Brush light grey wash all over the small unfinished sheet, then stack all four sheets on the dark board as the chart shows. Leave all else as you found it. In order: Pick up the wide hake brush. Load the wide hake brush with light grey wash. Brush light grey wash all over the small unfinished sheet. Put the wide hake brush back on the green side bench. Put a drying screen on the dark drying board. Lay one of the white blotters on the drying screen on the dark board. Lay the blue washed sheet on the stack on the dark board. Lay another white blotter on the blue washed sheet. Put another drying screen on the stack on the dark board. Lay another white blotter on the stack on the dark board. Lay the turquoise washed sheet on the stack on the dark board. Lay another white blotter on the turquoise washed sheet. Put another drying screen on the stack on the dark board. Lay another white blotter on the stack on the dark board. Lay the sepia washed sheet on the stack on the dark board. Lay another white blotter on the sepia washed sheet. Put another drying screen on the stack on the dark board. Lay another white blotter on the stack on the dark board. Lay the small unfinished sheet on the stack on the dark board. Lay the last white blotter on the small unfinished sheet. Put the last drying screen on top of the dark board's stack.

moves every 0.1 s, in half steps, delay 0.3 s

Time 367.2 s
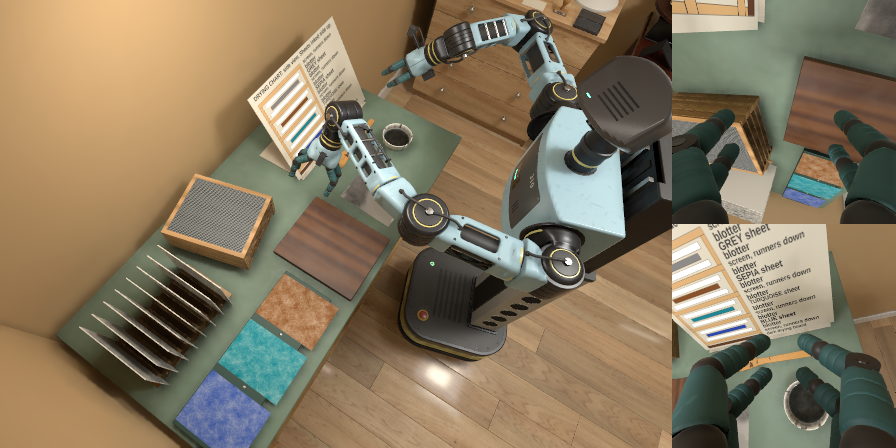C564 R549701466437574524562528573024t518480631i519520631m481520631r481480631e648680488 L491721389466592482588524459090t519553631i519447631m481447631r481553631e550678334

B524568476
B524568476
B523566476
B522563477
L504498500 B520558479
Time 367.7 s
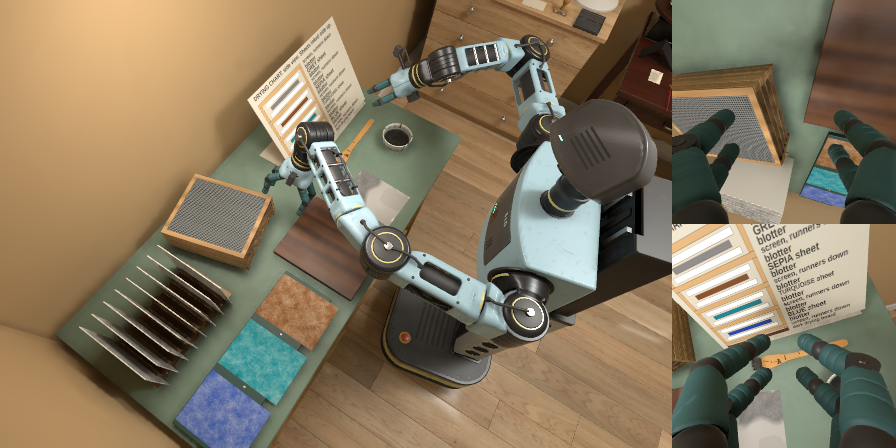C564 R537702446440574529568528568024t518480631i519520631m481520631r481480631e638680460 L473721374465593485584524451090t519553631i519447631m481447631r481553631e528678314

B518552482
B515544485
B512535487
B509525491
B505514495
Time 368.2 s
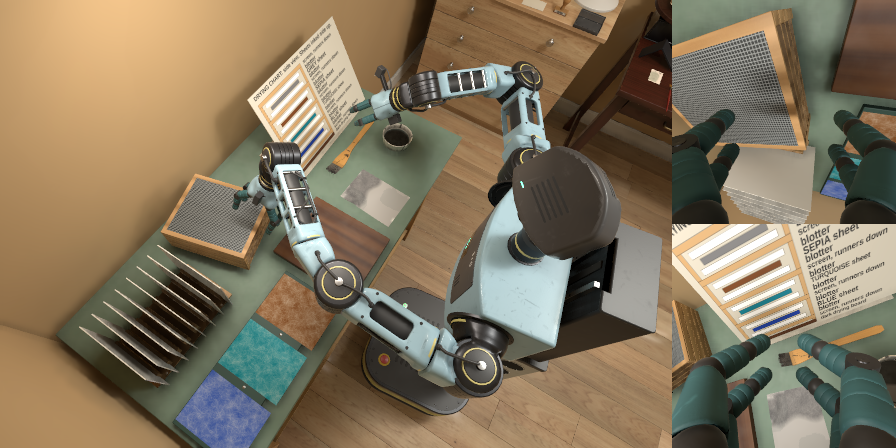C564 R525702429442574533572528563024t518480631i519520631m481520631r481480631e627680436 L456721362464593488580524446090t519553631i519447631m481447631r481553631e507678299

hold
hold
hold
hold
hold
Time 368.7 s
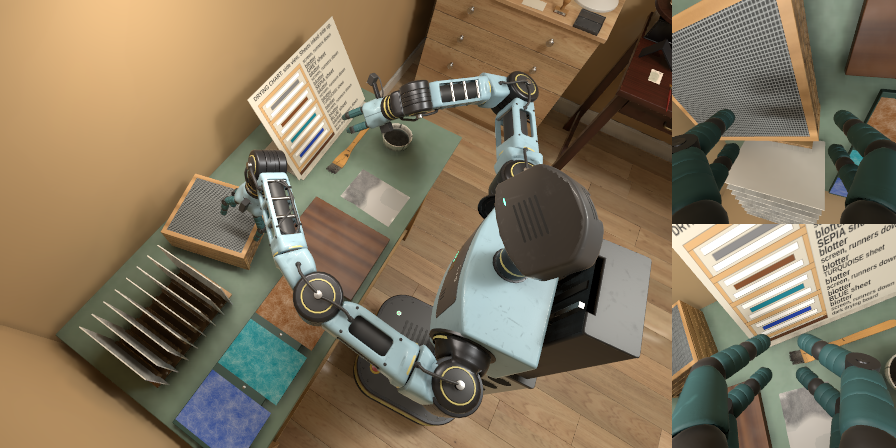C564 R522702426442574534573528562024t518480631i519520631m481520631r481480631e624680431 L452721360464592488579524444090t519553631i519447631m481447631r481553631e501678295

R454506479 L491492501498514506500
R412514467 L487484510493528512500
R375522456 L479478515489542517500
R356528451 L472480515487546521500
R350528448 L469480513487548523500
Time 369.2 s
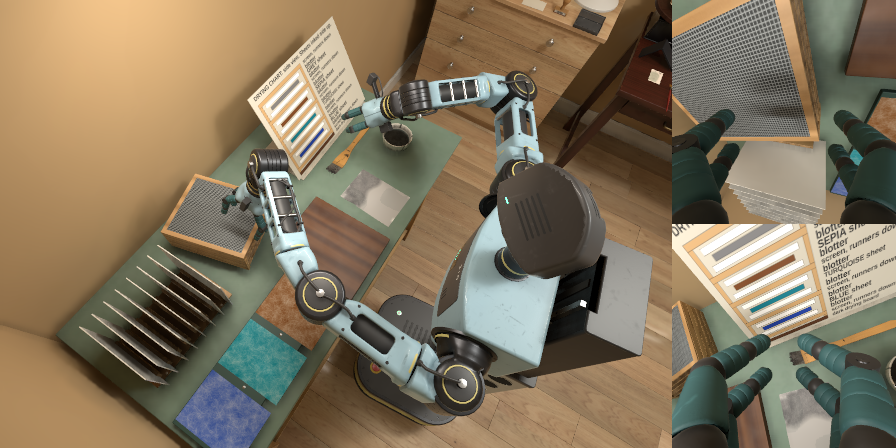C564 R518702425443574534573528562024t518480631i519520631m481520631r481480631e619680431 L452720360461592489576525440090t519553631i519447631m481447631r481553631e501678296

R351530446 L466480510487548523500
R352530449 L463484507487548523500
R352532451 L460488503487548523500
R351534453501496507500 L455492499487548521500
R351534453503492510500 L450496495487548521500
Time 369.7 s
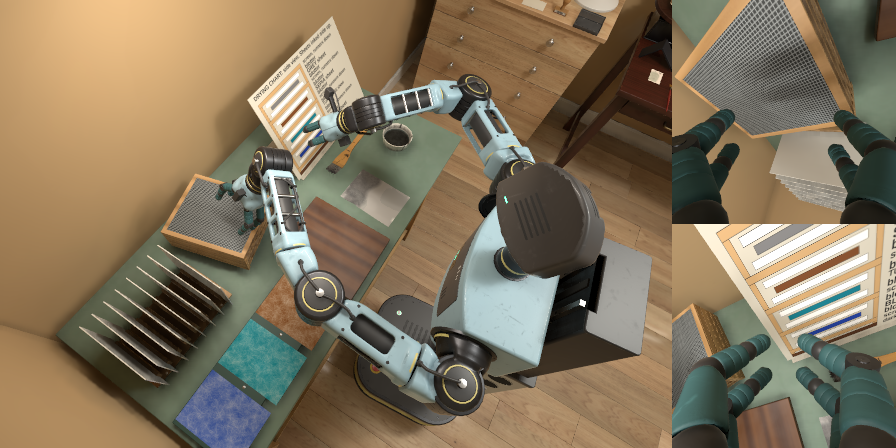C564 R490708416443575534574528561024t518480631i519520631m481520631r481480631e589683428 L445717364447584495550527418090t519553631i519447631m481447631r481553631e501676294

R352536451502488516500 L445502491487548521500
R353534452503484519500 L441506487487548523500
R355534452504482523500 L435512480487548523500e479508455
R355534452504480523500 L430518476487548523500
R362532453504480523500 L426524470487548523500
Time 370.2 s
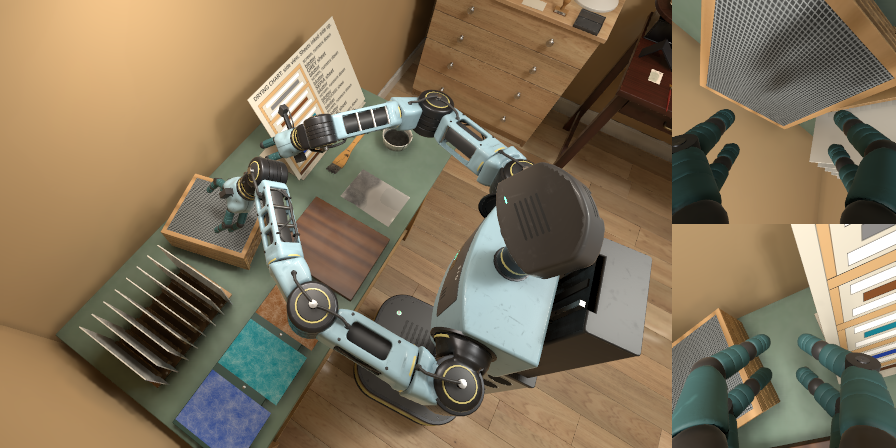C564 R461715408439572531570531565024t518480631i519520631m481520631r481480631e567686415 L435716364436576507518524405090t519553631i519447631m481447631r481553631e497677288

R376528454504482521500 L425528467487546521500
R412518467 L444522473491534516500
L468514483
hold
R498498499
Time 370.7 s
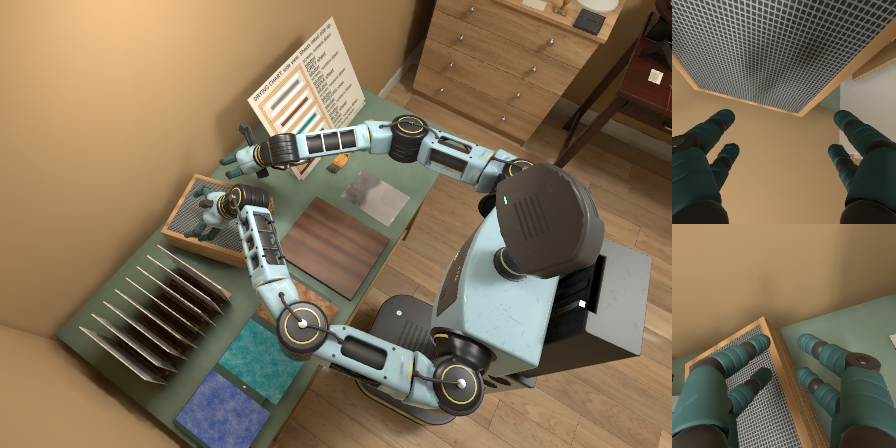C564 R435721399427564525558537573024t518480631i519520631m481520631r481480631e552688396 L421721359430568521486516402090t519553631i519447631m481447631r481553631e493680279

hold
R503500499499500502500
hold
hold
R504498500 L504498501
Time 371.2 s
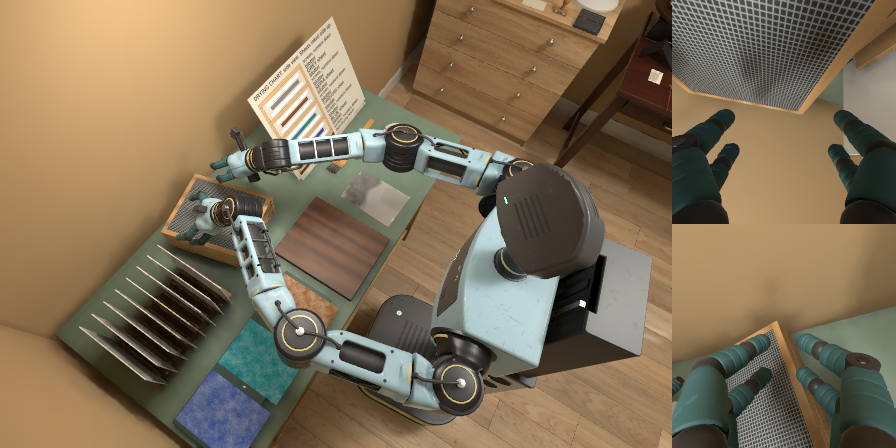C564 R432721399425562524556538574024t518480631i519520631m481520631r481480631e550688393 L419722359430567523482515403090t519553631i519447631m481447631r481553631e493681277

hold
L504498501
hold
hold
R506516500 L503514497
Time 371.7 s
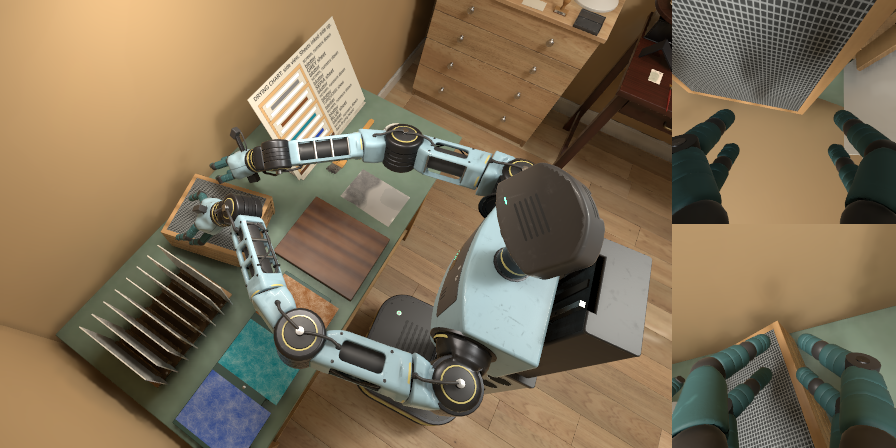C564 R432722399425562524556538574024t518480631i519520631m481520631r481480631e550688393 L419722359430567523482515403090t519553631i519447631m481447631r481553631e493681278

R507532503499498502500 L504530495500498500500
R507548505 L503546493
R507550505 L503550493499498502500
R506544502500498500500 L504546495499498502500
R506536500 L503536497
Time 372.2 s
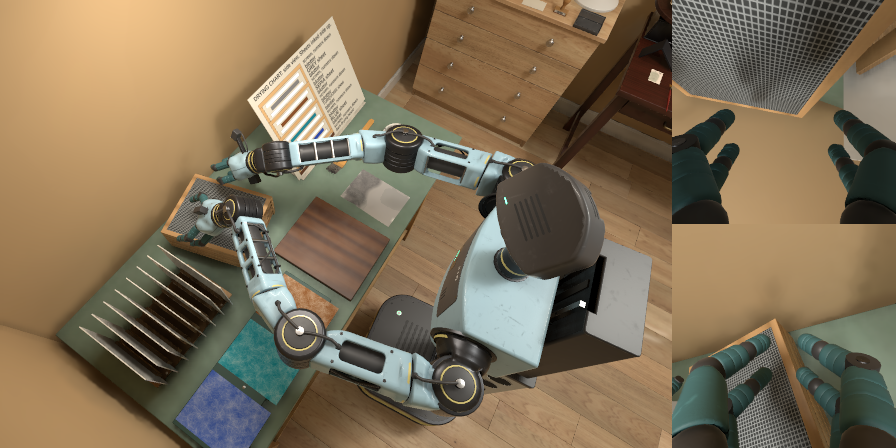C564 R433725399425562524555539574024t518480631i519520631m481520631r481480631e551690394 L419725359430567523482515403090t519553631i519447631m481447631r481553631e493682278

R503524493 L507524503
R502514486 L507512509
R497506480 L507506514
R497502480 L507502514
R500500485
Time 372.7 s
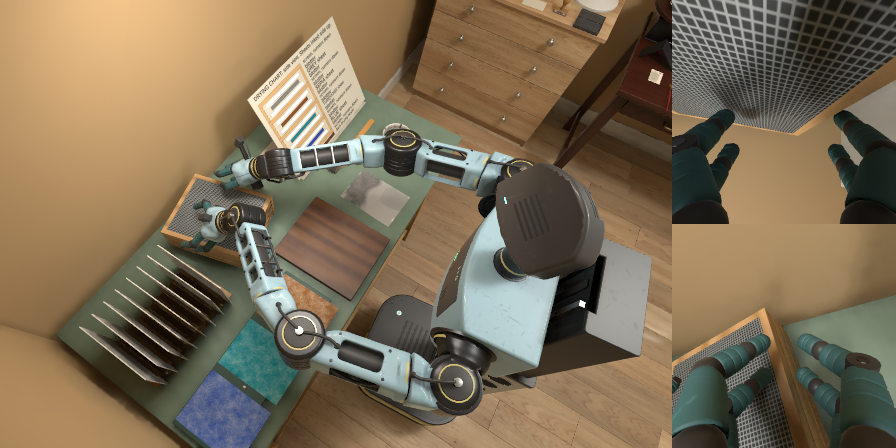C564 R433732399425562523555539574024t518480631i519520631m481520631r481480631e551693393 L419732359429567522483514402090t519553631i519447631m481447631r481553631e493685278

L506500507
hold
Rm500498499 L504498501
R503494497m500497499 L504494500t500497500
R503486497m500496499 L504486500t500496500
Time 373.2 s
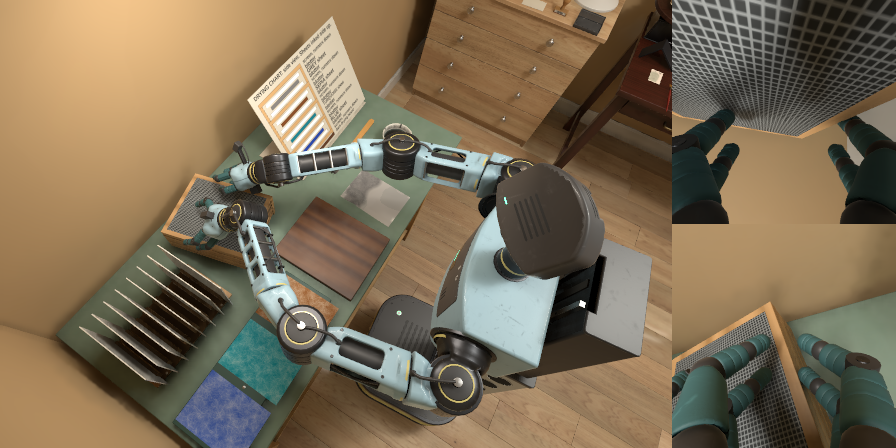C564 R432733396425562523555539574024t518480631i519520631m481522632r481480631e550693391 L420732361429567522483514402092t518555631i519447631m481447631r481553631e494686280

R503476497 L504476500
R503466497m500495499 L504466500t500495501
R503456497m500494498 L504456500
R503450497 L504450501e500474504
R503460497m500493498 L502460501t500495501
